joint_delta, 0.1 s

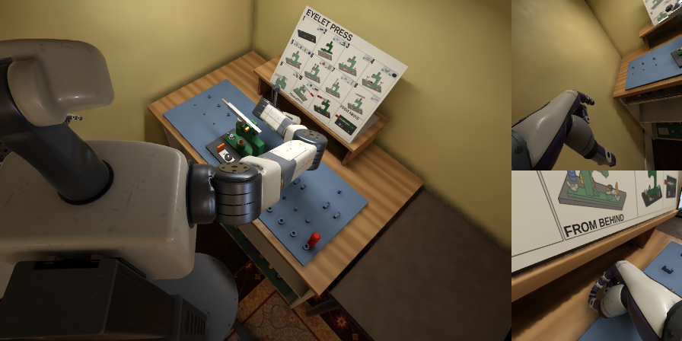R joints 51 39 -76 61 23 -80 156, 631 -464 18, 46 -16 -87, -33 -94 0, 2, tips 15 34 124, 16 59 125, 7 44 69, -10 40 61, -21 39 55. L joints -30 53 21 138 50 -48 9, 421 300 221, 32 -12 -94, -88 32 -34, 71, tips 15 12 123, 15 -105 123, 6 -44 74, -10 -41 66, -22 -40 59. Torso joints 743. Base. Camera -167 -231 961, 51 -6 -86, -4 -100 5

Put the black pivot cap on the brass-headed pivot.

R507554491608531452502498t501511497i501489496m500500497r500500498l500500498 L499499501500500500499501i500500500m500500500r500500500l500500500 B500500500
